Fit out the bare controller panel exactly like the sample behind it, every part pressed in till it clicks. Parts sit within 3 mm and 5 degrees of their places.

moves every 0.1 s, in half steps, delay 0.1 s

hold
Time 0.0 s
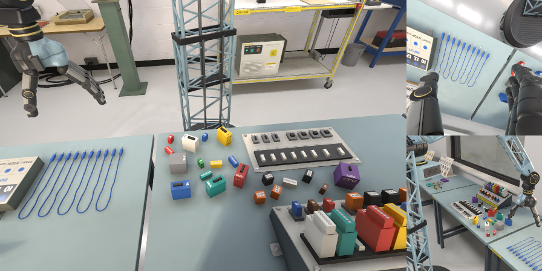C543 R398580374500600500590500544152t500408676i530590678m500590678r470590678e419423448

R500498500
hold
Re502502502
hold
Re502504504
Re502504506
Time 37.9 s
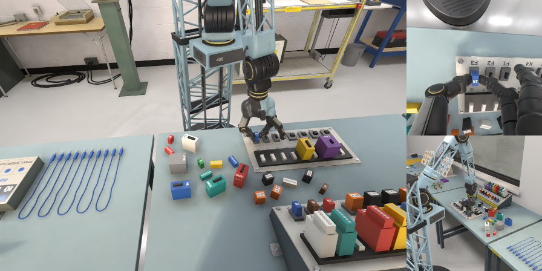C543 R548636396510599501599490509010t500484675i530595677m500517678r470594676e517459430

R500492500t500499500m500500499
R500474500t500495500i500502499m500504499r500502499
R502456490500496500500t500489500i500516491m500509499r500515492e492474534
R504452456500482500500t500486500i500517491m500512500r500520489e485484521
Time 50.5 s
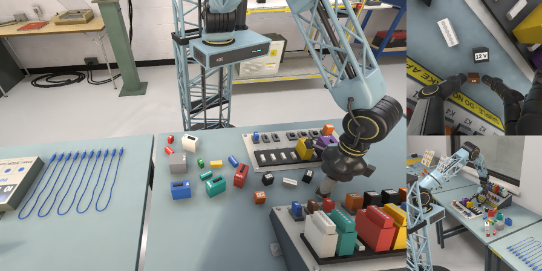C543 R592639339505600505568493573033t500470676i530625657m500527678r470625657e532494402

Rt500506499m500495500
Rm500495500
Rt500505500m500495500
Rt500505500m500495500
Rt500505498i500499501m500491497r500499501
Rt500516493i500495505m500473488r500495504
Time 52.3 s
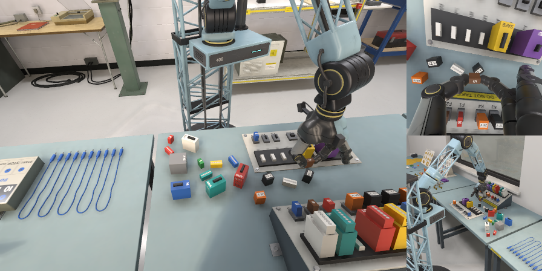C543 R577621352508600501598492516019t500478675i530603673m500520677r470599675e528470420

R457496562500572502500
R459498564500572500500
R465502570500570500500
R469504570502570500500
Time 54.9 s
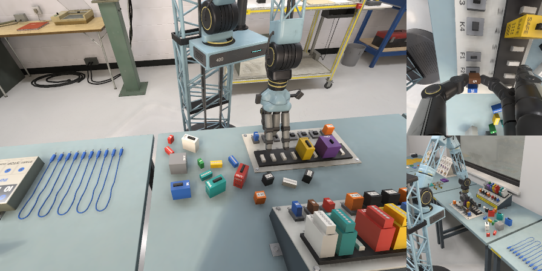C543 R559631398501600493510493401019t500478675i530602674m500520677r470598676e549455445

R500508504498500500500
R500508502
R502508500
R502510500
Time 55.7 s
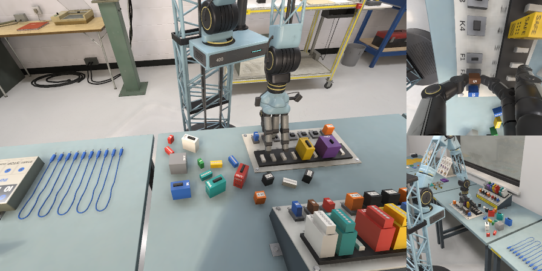C543 R559635398501600492510492401019t500479674i530602674m500520677r470598676e550457442

R500520500
hold
hold
R500508500t500522490i500505497m500464482r500500499
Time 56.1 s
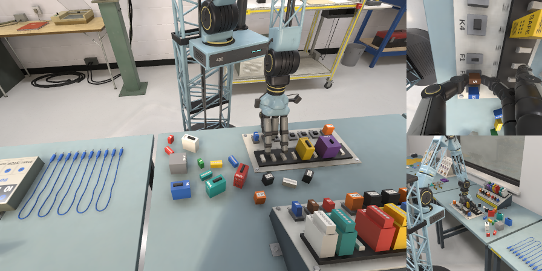C543 R559636398501600492510492401018t500479674i530602674m500521677r470598676e550458441

R500506500t500508498i500502499m500487496r500500499
R500504500t500499500i500500501m500499500r500501500
R500502500m500499500r500501500
R500500500t500499500m500499500
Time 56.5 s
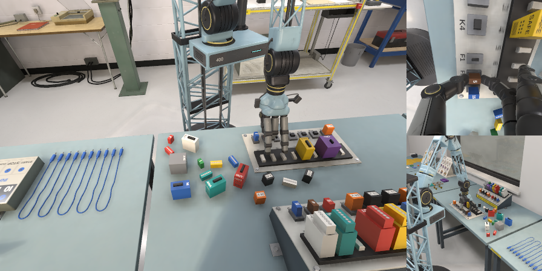C543 R559636398501600492510492401021t500478674i530602674m500522677r470598675e550458441

R500494500i500501500m500500499
R500476500t500497500i500505497m500503500r500505498
R494456500500502500500t500492501i500510494m500507500r500512493
R460446500500508500500t500490501i500513491m500507500r500517489
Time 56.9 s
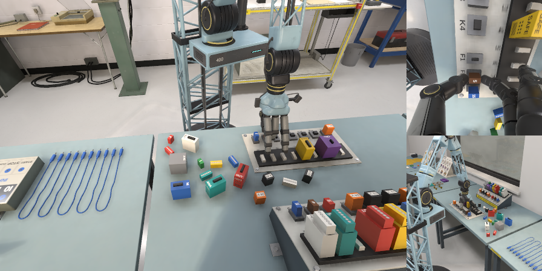C543 R559635398501600492510492401025t500476675i530603673m500524677r470600675e550457443

R424448500500512500500t500494501i500515489m500504500r500515489
R392458501502516500500i500512490r500511491
R378466502502518500500i500509493r500509493
R372476502502520500500i500505496r500507494
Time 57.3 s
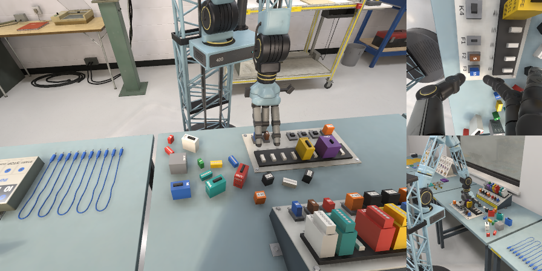C543 R546624398500600492503492400039t500468676i530620662m500530678r470617663e540449450

R372482500500520500500
R372486500500520502500r500501499
R370490500500520502500i500502498r500505496
R370496502502520502500
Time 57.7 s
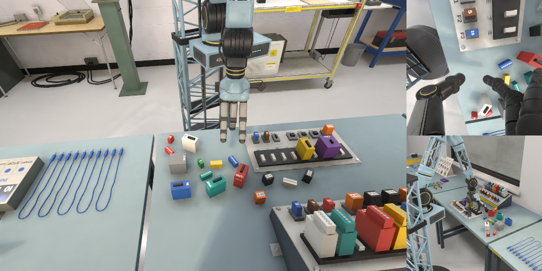C543 R520620398500600492489492401039t500468676i530623659m500530678r470621660e525446452

R370500500502520502500r500502498
R370504500500518502500
R372508500500518502500
R372514502500520500500e441516477
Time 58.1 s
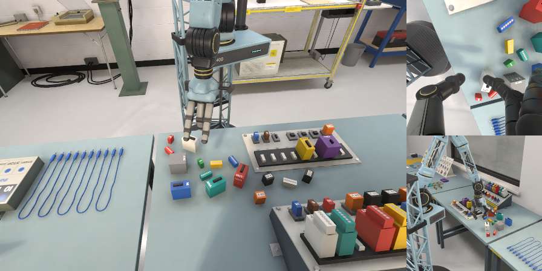C543 R494620398498600493476493403039t500468676i530623659m500530678r470625657e512446451

R382520502500520500500e443520473
R402524501500516502500e447522473
R426526502500510502500e455522474
R450526500500508502500e465520478
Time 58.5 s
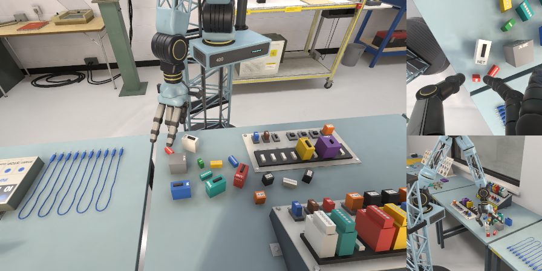C543 R470623398498600493464493407039t500468676i530623659m500530678r470625657e499450446

R468524500e473518479
R482524499e481516481
R494522498
R500518502
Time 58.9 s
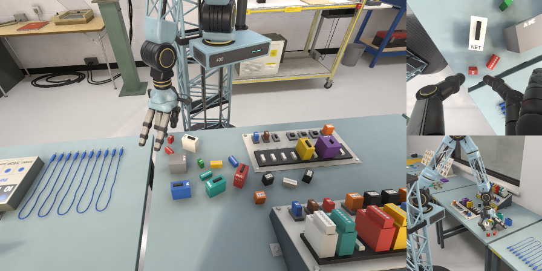C543 R462628398497600494460493409039t500468676i530623659m500530678r470625657e493454441

R500510502
R500504500
R500502500500502500500
R500500500
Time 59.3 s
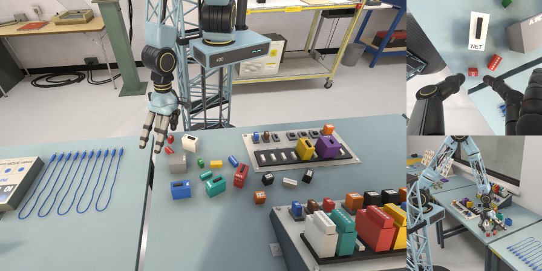C543 R462631398497600494460493408039t500468676i530623659m500530678r470625657e491456440

hold
hold
R502512500t500502500i500502498m500498500
R502526500t500506499i500501499m500492498r500498502
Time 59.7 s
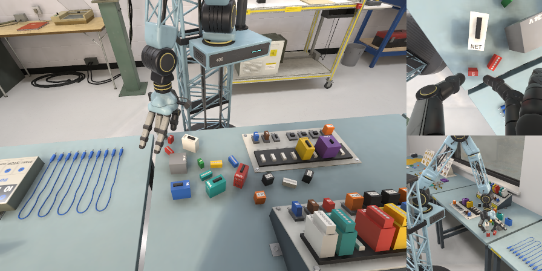C543 R462631398497600494460493409039t500468676i530623659m500530678r470625657e492456439

R500536500t500501500i500502498m500500501r500499500
R500536500t500503500i500502498m500497500
R500526502t500499500i500504497m500502501r500501499
R500514502
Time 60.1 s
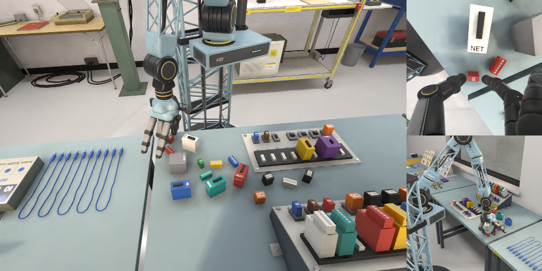C543 R462638398497600494459493409032t500471676i530622660m500526678r470623658e488460435

R500504500i500502498
hold
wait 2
Rt500501500m500499500
Rt500504500m500495500
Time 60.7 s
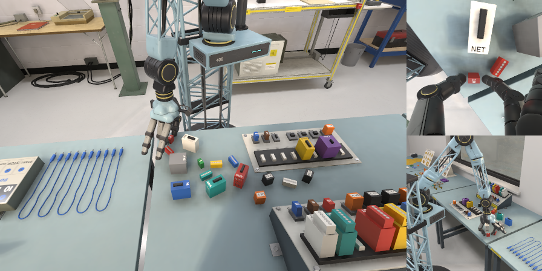C543 R462639398497600494460493409034t500470675i530625657m500527678r470625657e487461434

Rt500508500m500492500
Rt500509500m500495500
Rt500504500m500495500
Rt500504499i500499501m500491497r500499501
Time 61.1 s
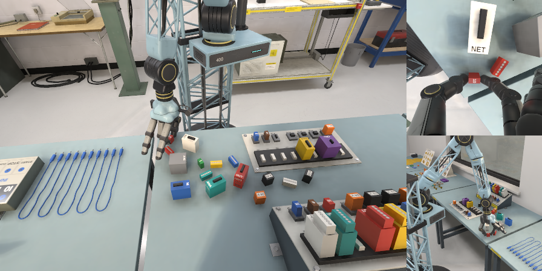C543 R462639398497600494460493409023t500476676i530625657m500522678r470625657e487461434

Rt500515494i500494505m500472488r500494505
Rt500527487i500493506m500458476r500493506
R500496500t500530485i500492506m500456474r500492506
R500478500t500531485i500492506m500455474r500492506
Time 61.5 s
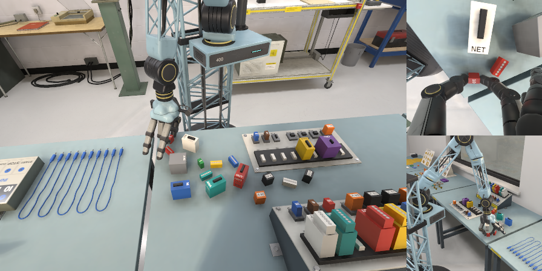C543 R462639398497600494460493409019t500477675i530619662m500520677r470619662e487461434

R504454500i500492506r500492506
R516424501498496500500i500492505m500454473r500492505
R538408500500494500500i500492505r500492505
R572418499500490500500i500492505r500492505
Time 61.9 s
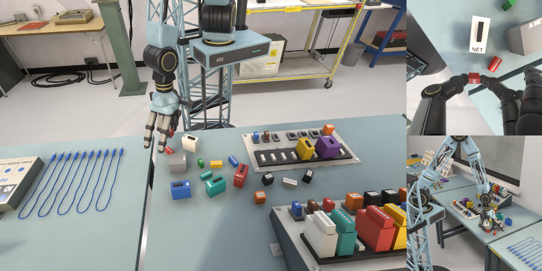C543 R464628398497600493461492408019t500478675i530609669m500520677r470609669e492455440

R608444499502486500500i500492505r500492505
R628476500502482500500i500492504r500492504
R634496500502480500500
R634506500500482500500i500496502r500496502
